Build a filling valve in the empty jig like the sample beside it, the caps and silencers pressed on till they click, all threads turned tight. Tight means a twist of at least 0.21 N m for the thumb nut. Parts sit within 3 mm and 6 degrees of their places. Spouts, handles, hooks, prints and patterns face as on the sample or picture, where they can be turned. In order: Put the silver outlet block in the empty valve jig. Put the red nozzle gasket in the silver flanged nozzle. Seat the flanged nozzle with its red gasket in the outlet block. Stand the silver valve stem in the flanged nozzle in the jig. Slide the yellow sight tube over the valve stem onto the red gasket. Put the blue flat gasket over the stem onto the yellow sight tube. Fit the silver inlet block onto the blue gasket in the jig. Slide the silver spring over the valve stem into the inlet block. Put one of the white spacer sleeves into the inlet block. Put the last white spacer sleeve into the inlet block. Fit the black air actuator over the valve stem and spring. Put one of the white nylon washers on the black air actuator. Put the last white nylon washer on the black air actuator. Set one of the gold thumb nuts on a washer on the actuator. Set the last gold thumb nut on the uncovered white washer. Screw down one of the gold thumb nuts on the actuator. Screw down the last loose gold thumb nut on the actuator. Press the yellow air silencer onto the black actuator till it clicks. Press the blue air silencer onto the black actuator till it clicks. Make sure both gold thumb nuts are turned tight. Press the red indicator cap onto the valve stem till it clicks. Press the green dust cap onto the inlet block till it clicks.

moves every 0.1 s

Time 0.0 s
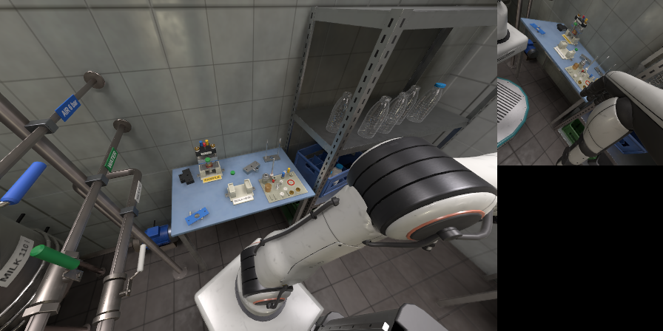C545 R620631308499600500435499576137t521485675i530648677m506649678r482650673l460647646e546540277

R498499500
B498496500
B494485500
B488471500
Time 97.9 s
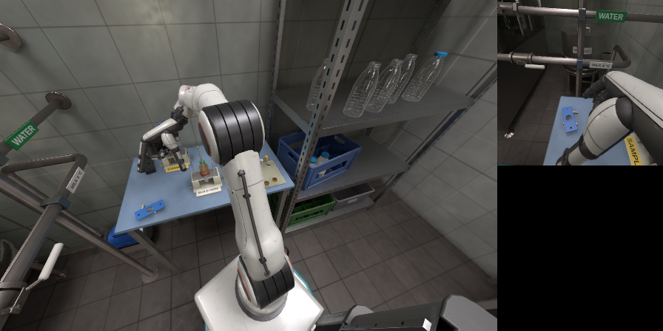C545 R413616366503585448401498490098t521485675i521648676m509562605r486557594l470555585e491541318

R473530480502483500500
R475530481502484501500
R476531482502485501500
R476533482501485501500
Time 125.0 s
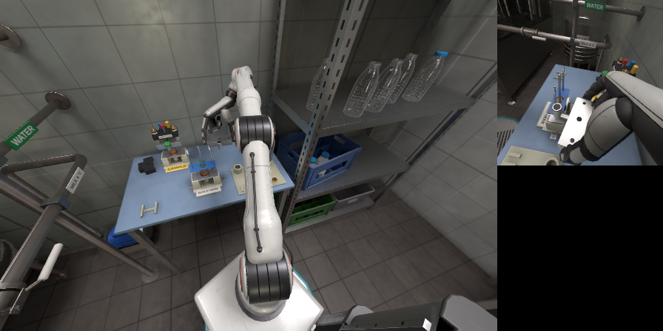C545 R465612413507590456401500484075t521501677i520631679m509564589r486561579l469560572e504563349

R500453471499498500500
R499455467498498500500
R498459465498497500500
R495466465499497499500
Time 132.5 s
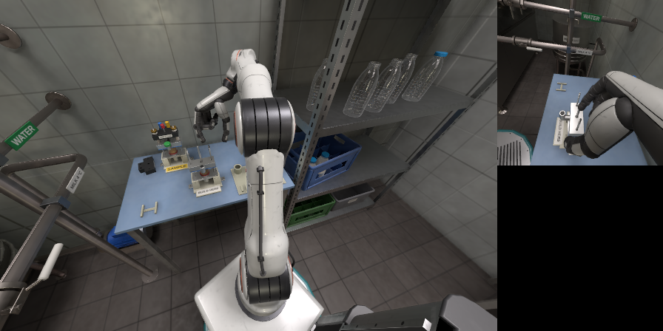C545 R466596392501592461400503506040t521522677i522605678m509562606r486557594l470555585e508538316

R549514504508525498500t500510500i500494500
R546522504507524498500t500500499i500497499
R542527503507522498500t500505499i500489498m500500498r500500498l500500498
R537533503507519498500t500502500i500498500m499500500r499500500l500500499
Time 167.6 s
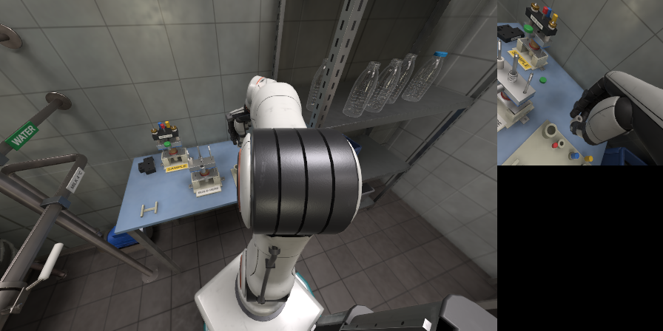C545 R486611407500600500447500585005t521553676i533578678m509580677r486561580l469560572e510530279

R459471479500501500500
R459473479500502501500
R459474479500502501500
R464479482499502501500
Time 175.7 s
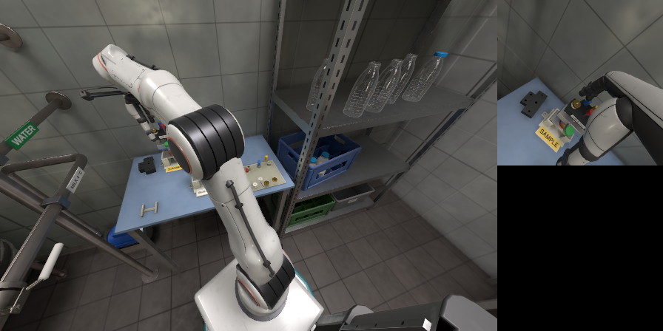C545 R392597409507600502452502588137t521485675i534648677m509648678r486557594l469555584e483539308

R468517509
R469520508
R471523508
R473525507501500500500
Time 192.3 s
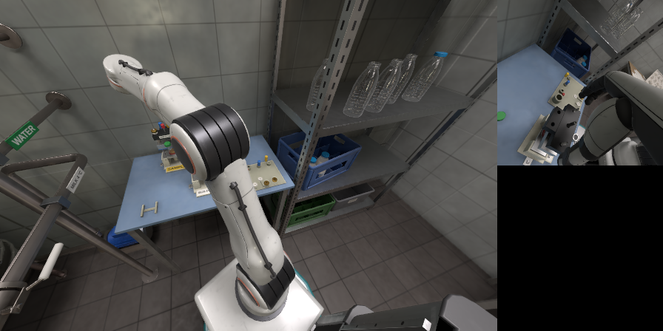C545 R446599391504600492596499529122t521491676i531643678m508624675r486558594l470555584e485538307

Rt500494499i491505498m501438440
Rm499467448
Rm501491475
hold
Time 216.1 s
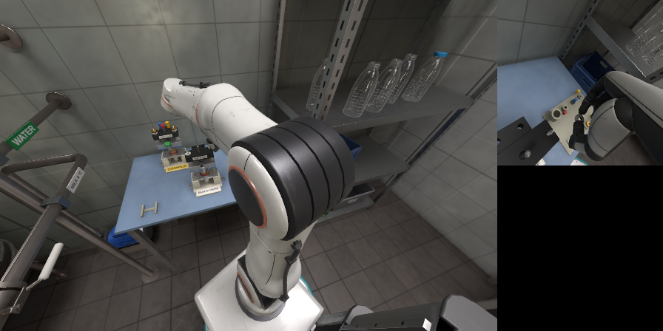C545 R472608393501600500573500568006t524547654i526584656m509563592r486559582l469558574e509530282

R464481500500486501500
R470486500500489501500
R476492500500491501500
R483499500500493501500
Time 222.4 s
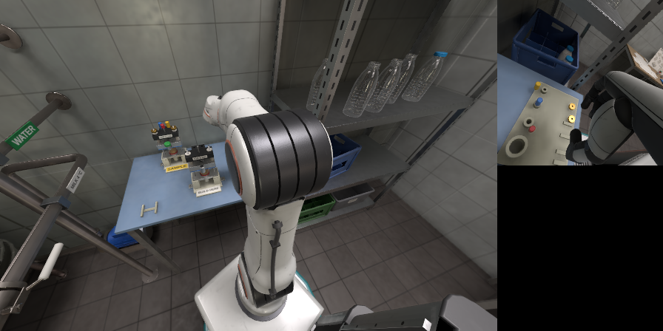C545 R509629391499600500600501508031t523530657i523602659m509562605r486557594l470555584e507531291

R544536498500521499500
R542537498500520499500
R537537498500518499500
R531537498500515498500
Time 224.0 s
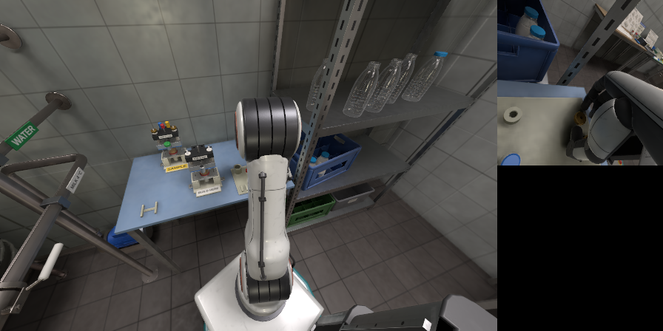C545 R533663390500600500595500468023t524535654i524597656m509562605r486557594l470555584e507536314

Rt500501500i500500501
Ri500499500
Rt500503500i500497500
Rt501505500i501495500
Ri501495500
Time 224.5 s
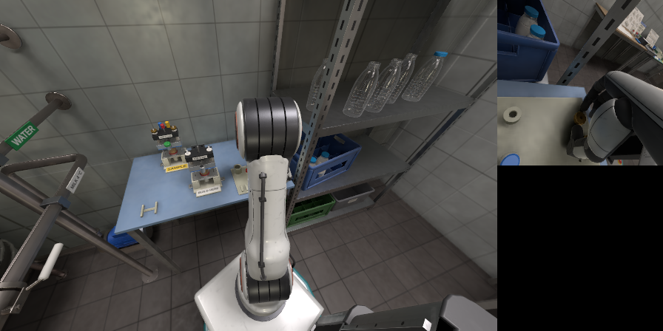C545 R533663390500600500595500468019t524538655i524595657m509562605r486557594l470555584e507536313

Rt500503500i500495500
Rt500502500i500495500
Rt500502500i501495500
Rt500502500i501495500
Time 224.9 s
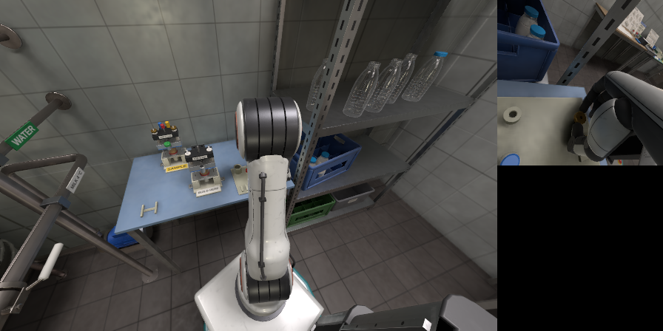C545 R533663390500600500595500468013t525542655i525589657m509562605r486557594l470555584e507536313

Rt500499500i500499500
Rt500501499i500498499m500500499r500500499l501500499
Rt500504498i500496497m500499495r500500496l501501496
Rt501506498i501494497
Rm500500495r500500496l501501496
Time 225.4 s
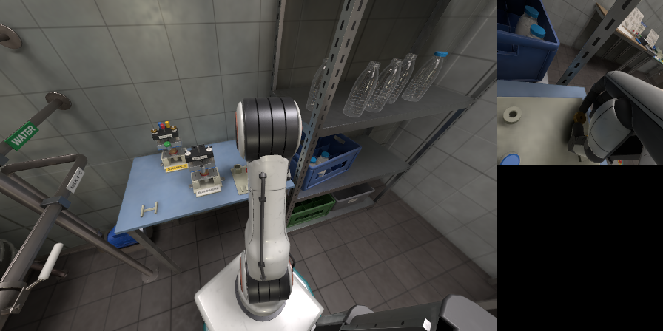C545 R533663390500600500595500468011t524542654i525587656m509561601r486557591l470556581e507536313

Rt501507498i501494498m500500495r500500496l501501497
Rr500500496l501501497
Ri501494498m500500496r500501496l500501497
R500499500m500500496r500501496l500500497
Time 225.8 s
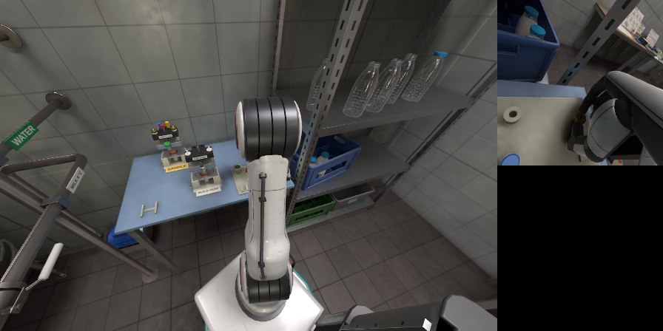C545 R533663390500600500595500468010t525543654i525587656m509562596r486557586l470557577e507536313

R500498500m500500496r500501496l500501497
R500496500m500501496r499501496l500501497
R500494499
R499492499500499500500m500502498r499502498l500501498
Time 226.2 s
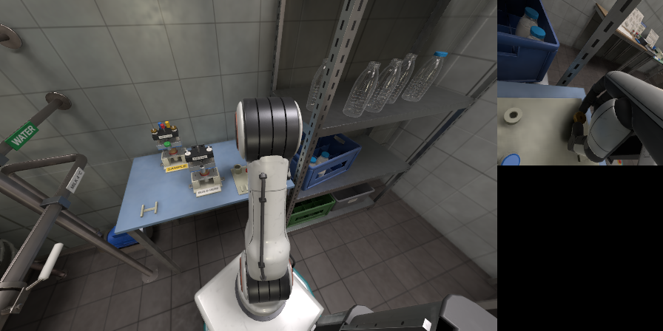C545 R533661390500600500595500468010t525543654i525587656m509563590r486558581l469559573e507536313

R497486499500498500500
R493479499500495500500
R485474499500490500500m500500499r500502499
R477471498500485500500
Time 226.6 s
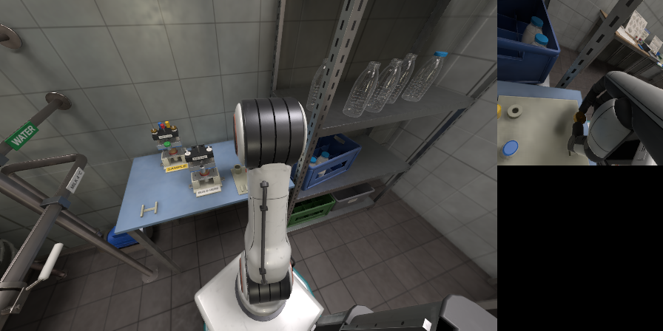C545 R529653390499600500597500476011t525543654i525587656m509564589r486560580l469559572e507534306

R469467498500480500500
R464465498500477500500
R460464498500474500500
R458466498499473500500
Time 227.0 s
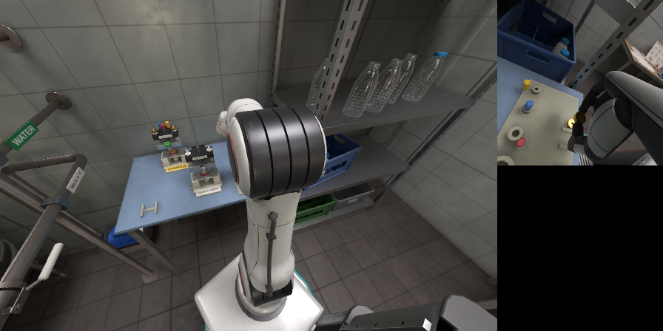C545 R514638389500600500599500511011t525543654i525587656m509564589r486561580l469559572e507531290

R457467498500472500500
R456468498500471501500
R456468498500470502500
R455469498499470502500
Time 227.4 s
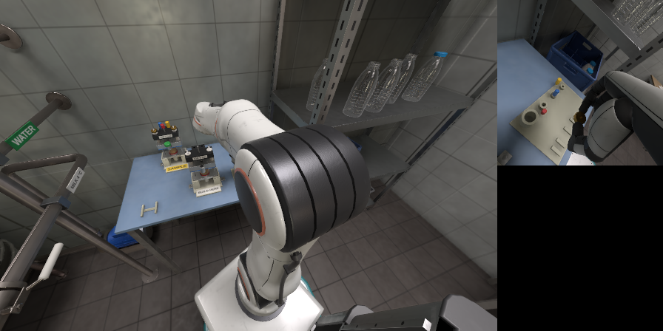C545 R495624389501600500585499552011t525543654i525587656m509564589r486561580l469559572e512530278

R454470498500470501500
R454471499500470501500
R454473499500470502500
R454474499500470502500
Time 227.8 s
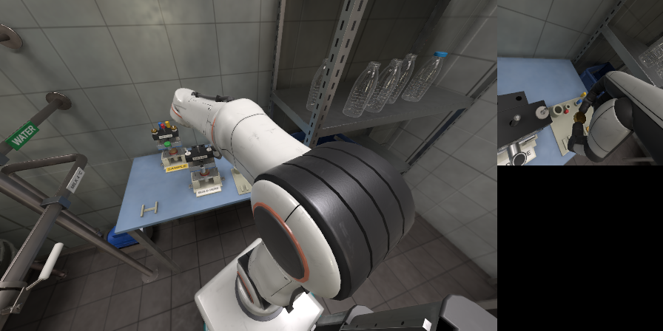C545 R474611388502600499553499585011t525543654i525587656m509564589r486561580l469559572e516531272

R454475498500469502500
R454477498499469502500
R455480499499470502500
R457483500500472502500
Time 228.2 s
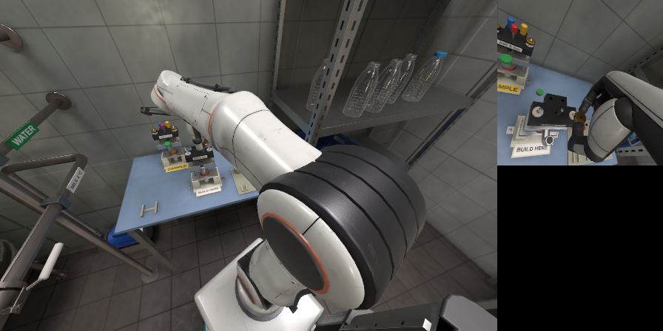C545 R454601387502600499509501600011t525543654i525587656m509564589r486561580l469559572e517531272

R463489500500476502500
R469495499500479503500
R475502500500483503500
R481507500500487502500
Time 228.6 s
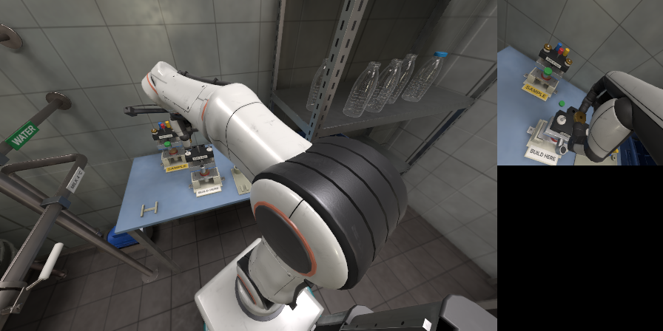C545 R440599386502600500477501597011t525543654i525587656m509564589r486561580l469559572e515530274

R488513500500492502500
R495515501
R499510501
R501503500500500501500
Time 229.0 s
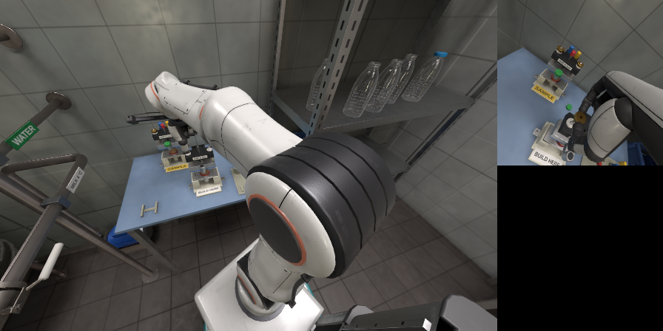C545 R436604386501600500470501595011t525543654i525587656m509564589r486561580l469559572e515530275

R501500500
hold
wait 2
R501500500
R501502501
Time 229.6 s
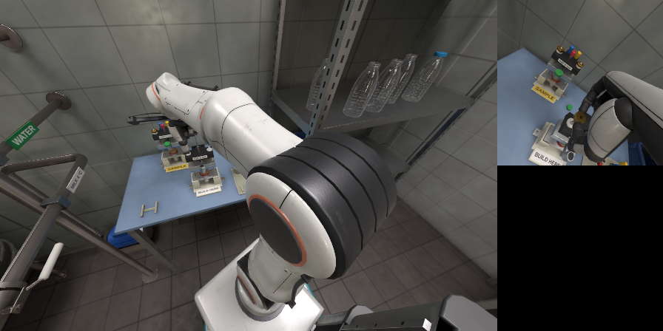C545 R436604386501600500470500595011t525543654i525587656m509564589r486561580l469559572e515530275

R501504501
R501505500
R501505500
R501505500
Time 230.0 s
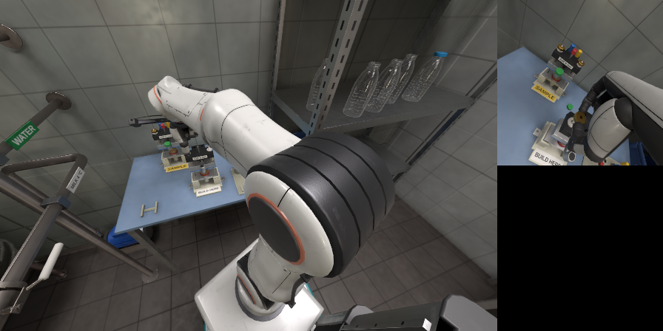C545 R437607387501600500469500595011t525543654i525587656m509564589r486561580l469559572e514530276

R501505500
R501505500
R501504500
R500504499
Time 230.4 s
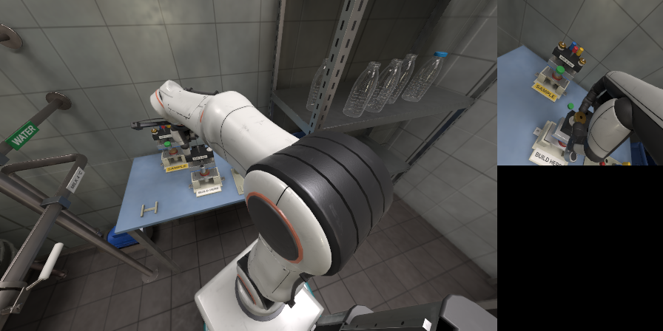C545 R437609387501600500469500595011t525543654i525587656m509564589r486561580l469559572e514530276

R500505499
R501505500
R501504500
hold
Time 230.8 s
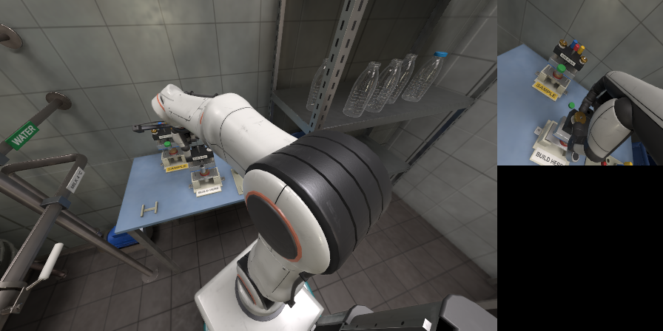C545 R437611387501600500470500595011t525543654i525587656m509564589r486561580l469559572e514530276

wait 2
Rt500503499i500496499
Rt500501500i500499500
Rt500499500i500501500
Rt500498500i500502500
Rt500498500
Rt500497500i500502500
Rt500497500i500503500
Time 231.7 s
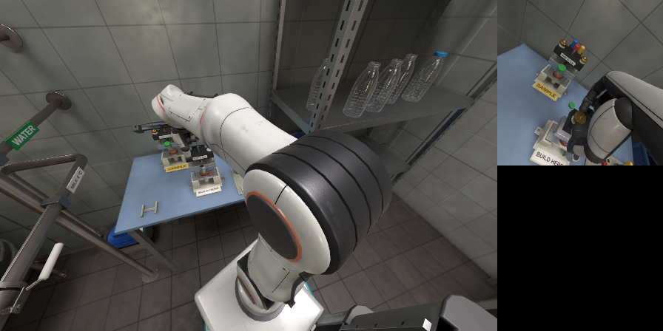C545 R437611387501600500470500595015t525540654i525589657m509564589r486561580l469559572e514530276

Rt500499500i500504500m500499502r500499501l500499501
Rm500499508r500497504l500498505
Rm500499508r500498504
Rm500500509r500498509l501498508
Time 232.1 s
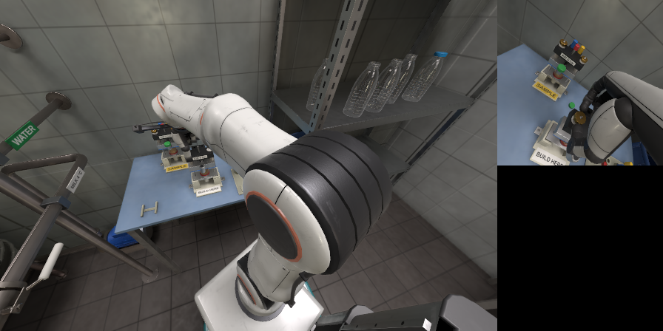C545 R437611387501600500470500595018t525539654i525593657m509562596r486559583l469557576e514530276

Ri499500499m500500508l501499505
Rm500499507r500500505l500500504
Rr500500503l501500502
Rt499501500r500500503l501500502
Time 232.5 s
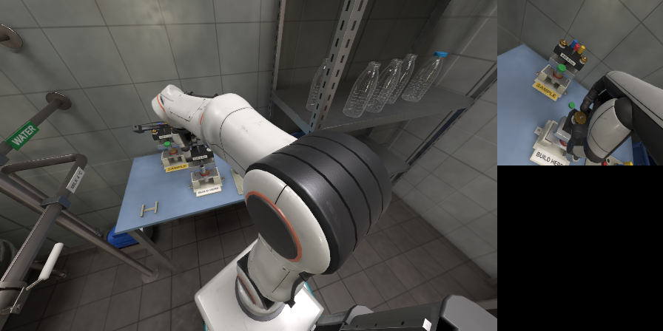C545 R437611387501600500470500595017t525539654i524593656m509561604r486558591l469556582e514530276

R501494500t499495500i500505500l501500502
R501483501t498491503i498509503r500499502l500499502
R505476504500500501500m499501501
R512477510i499504502
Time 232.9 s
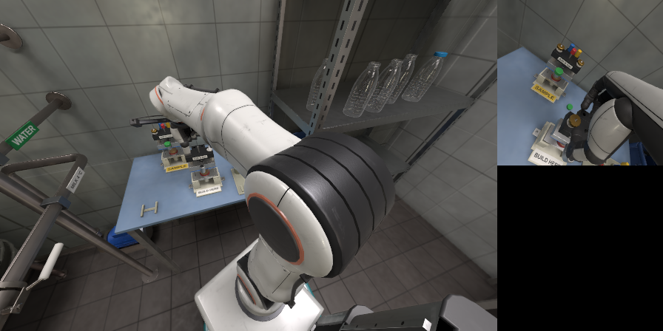C545 R437605388500600500470500595029t523532657i523601659m509562605r486557594l469555584e514530275

R521484517499500502500l501500500
R531493523499500503500
R540501525499500503500
R546508523499500503500
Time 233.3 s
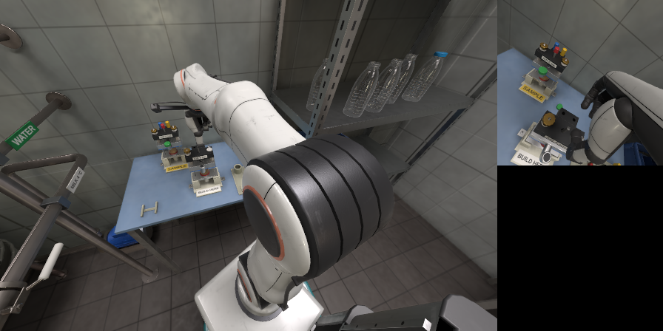C545 R450602397496600498469501595031t523530657i523602659m508562606r486557594l470555584e513530275

R550515519499501503500
R551519513499501503500
R551522507500500503500
R551524502500500503500
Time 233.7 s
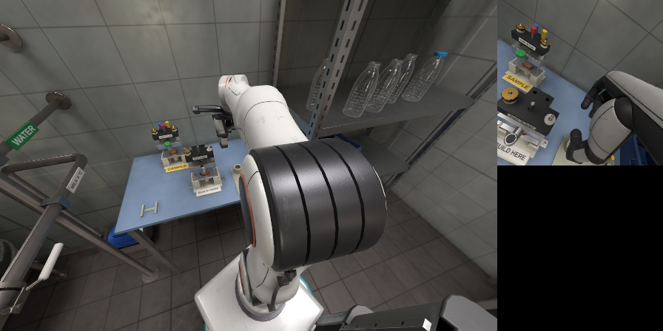C545 R471609403490599496469501595031t523530657i523602659m508562606r486557594l470555584e511530275

R550526497499500503500
R548527492499500502500
R546528489499501502500
R545529486
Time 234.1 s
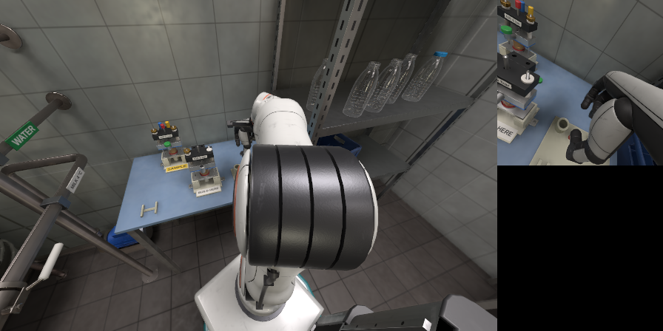C545 R492621400485599495470500595031t523530657i523602659m508562606r486557594l470555584e510530274

R544531484499500501500
R542533482499500502500
R539535481
R536537481499500501500
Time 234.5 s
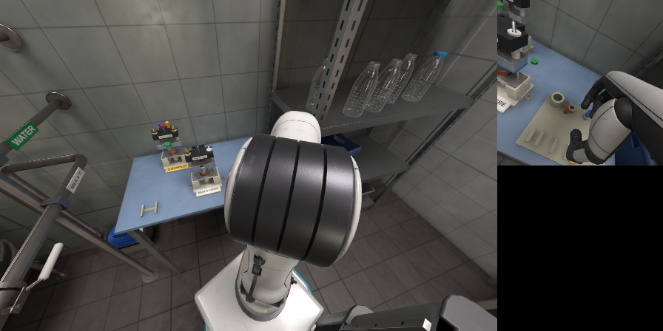C545 R511635393481598495471499596031t523530657i523602659m508562606r486557594l470555584e509530277

R531539482
R524540485499499500500
R515537489
R507529495499500499500
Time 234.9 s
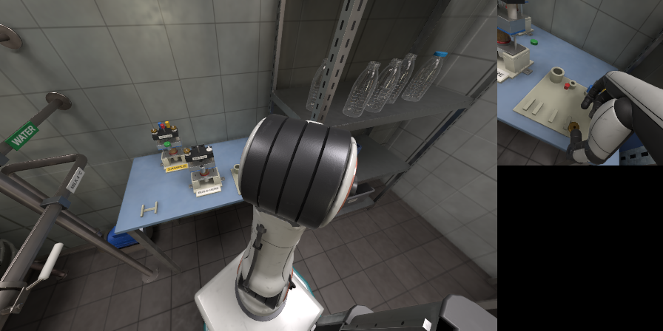C545 R522652386479598494470499595031t523530657i523602659m508562606r486557594l470555584e512530285

R502519498
hold
R500501499
hold
